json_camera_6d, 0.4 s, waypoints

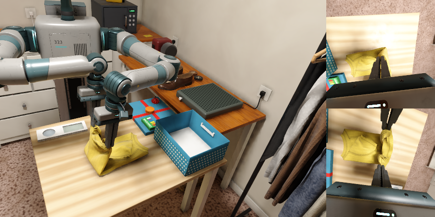R -291 61 945, -16 89 43, -79 15 -60, 2. L -205 134 854, -23 82 52, -78 16 -60, 5. Base. Camera 765, 12 -82 -56
{"right": {"position": [-0.291, 0.061, 0.945], "rotation": [0.595, 0.438, -0.674, -0.787, 0.149, -0.598], "gripper": 0.002}, "left": {"position": [-0.205, 0.134, 0.854], "rotation": [0.576, 0.549, -0.605, -0.784, 0.163, -0.599], "gripper": 0.005}, "base": [0.000, 0.000, 0.000]}

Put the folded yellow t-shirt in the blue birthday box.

{"right": {"position": [-0.192, 0.071, 1.047], "rotation": [0.581, 0.454, -0.676, -0.785, 0.093, -0.612], "gripper": 0.000}, "left": {"position": [-0.109, 0.145, 0.953], "rotation": [0.557, 0.561, -0.613, -0.780, 0.100, -0.618], "gripper": 0.006}, "base": [0.000, 0.000, 0.000]}
